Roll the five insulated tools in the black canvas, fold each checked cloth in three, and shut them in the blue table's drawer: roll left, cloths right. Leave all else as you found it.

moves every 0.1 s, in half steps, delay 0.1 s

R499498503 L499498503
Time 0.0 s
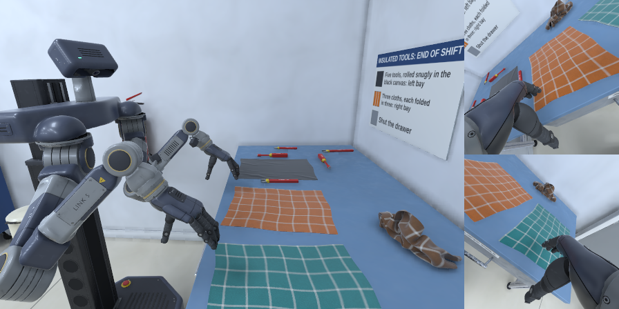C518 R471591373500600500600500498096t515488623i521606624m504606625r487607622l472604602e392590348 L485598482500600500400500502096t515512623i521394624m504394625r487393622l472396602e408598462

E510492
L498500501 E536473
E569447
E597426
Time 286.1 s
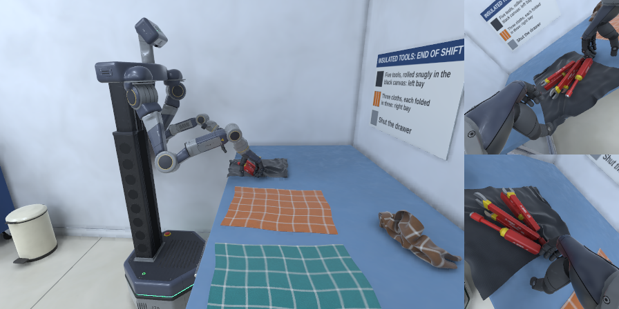C518 R515612523485599506592512537051t515514624i521580625m504580625r487580622l473582610e428584494 L493599587524596487404526514051t515486624i521420626m504420625r487420622l473417609e385585611

R492498516
R492498514
R492498512
R494500510
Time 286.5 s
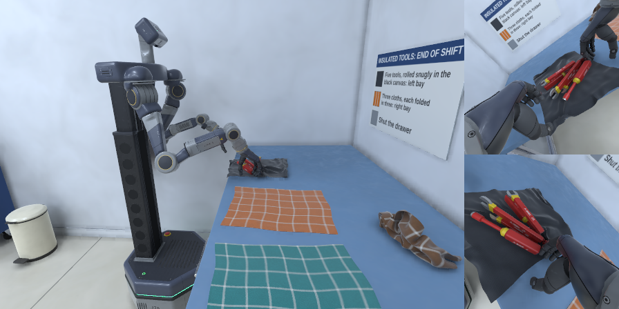C518 R513611526485599506592512537051t515514624i521580625m504580625r487580622l473582610e428585495 L493599587524596487404526514051t515486624i521420626m504420625r487420622l473417609e385585611

R496500508
hold
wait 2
R500498498
R500496496
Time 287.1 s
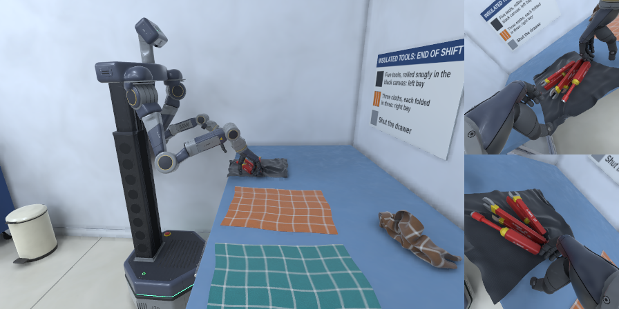C518 R513612527484599506592512537051t515514624i521580625m504580625r487580622l473582610e427585496 L493599587524596487404526514051t515486624i521420626m504420625r487420622l473417609e385585611

R502492492
R502488490
R502478492
R500468496
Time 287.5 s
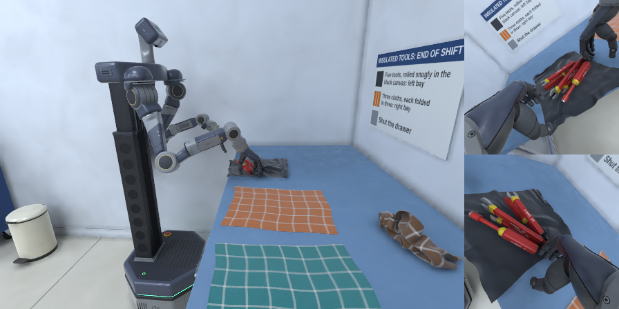C518 R514610525484599506592512537051t515514624i521580625m504580625r487580622l473582610e428584495 L493599587524596487404526514051t515486624i521420626m504420625r487420622l473417609e385585611

R500464500
R498464502
R496474502500506496500
R492486502500514490500
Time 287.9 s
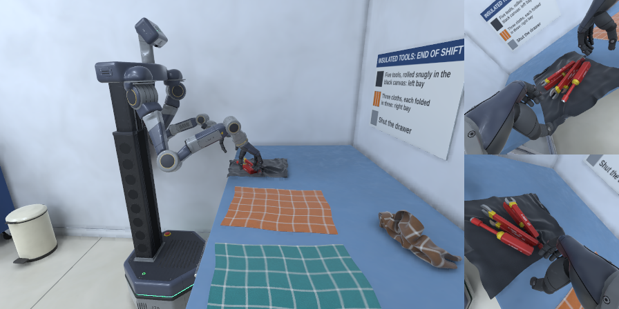C518 R514603525485599506592512537051t515514624i521580625m504580625r487580622l473582610e431583493 L493599587524596487404526514051t515486624i521420626m504420625r487420622l473417609e385585611

R486494506500518486500e464518512
R478496512500522484500
R470496516500524484500
R464498520500522484500
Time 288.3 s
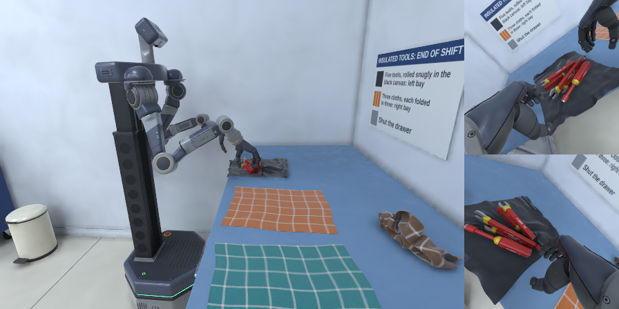C518 R512601526495600508597503524051t515514624i521580625m504580625r487580622l473582610e424586497 L493599587524596487404526514051t515486624i521420626m504420625r487420622l473417609e385585611

R460498522498522482500
R456498527498524482500
R456498527500520486500
R460500524500516488500
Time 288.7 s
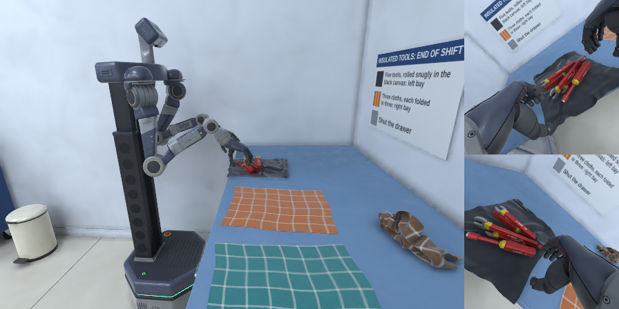C518 R504601531510599506599490506051t515514624i521580625m504580625r487580622l473582610e408592508 L493599587524596487404526514051t515486624i521420626m504420625r487420622l473417609e385585611

R470500518500512492500
R480500512500508494500
R490500506
hold
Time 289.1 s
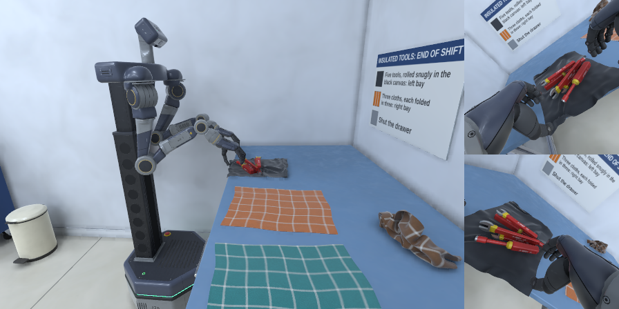C518 R498601535517598505598483497051t515514624i521580625m504580625r487580622l473582610e396592517 L493599587524596487404526514051t515486624i521420626m504420625r487420622l473417609e385585611

hold
R494502502500500498500 L496504500500500498500
R488506504500500494500t500501500r500499500l500499500 L494508498500502496500t500499500i500501500l500501500
R480512508502500490500i500499500m500499500 L492514494498502492500m500501500
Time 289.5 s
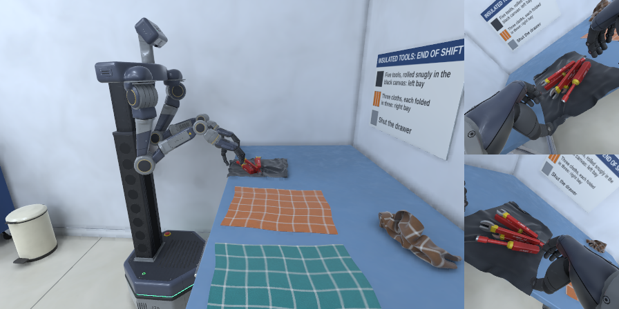C518 R497601535518598505598482497051t515514624i521580625m504580625r487580622l473582610e395592519 L493600587524596487404526514051t515486624i521420626m504420625r487420622l473417609e384585611

R476516510502500488500 L490518492496502490500
R472520512502500484500 L490524492496502488500
R470524512504500480500t500501500 L490528492496502486500t500499500i500501500r500501500
R470526510504500480500 L490528492496502486500
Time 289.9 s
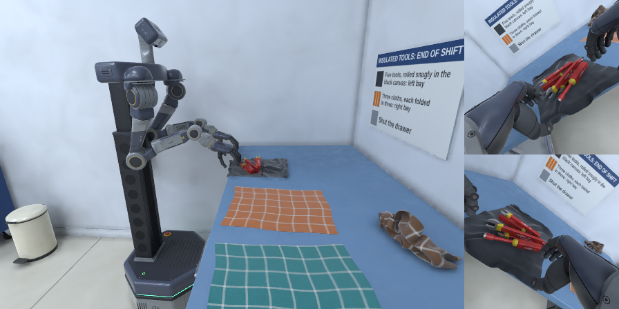C518 R493604538527596507596473496050t515514624i521579625m504579625r487580622l473582610e381588529 L492604585531594484407533515049t515485624i521421626m504421625r487420622l473418609e377581610

R474526510502498480500 L490526492498502486500
R480524508502498480500 L492524494498502486500
R486524504504500482500t500501500r500499500 L494526496496502486500
R492524502504500484500t499500500 L496526500496500488500
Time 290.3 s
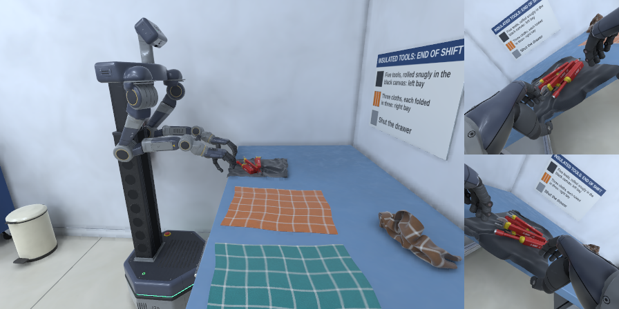C518 R488610540542591509591459497049t515515624i521579625m504579625r487580622l473582610e366580535 L490610583540590481411543515048t515485624i521422626m504421625r487421622l473418609e371577612

R496524500500500486500 L498524500498500488500i500499500
R500526500500500488500 L498524500498500490500
R502526500500500490500 L498524500498500490500
R502522500498500490500 L500520500500500490500
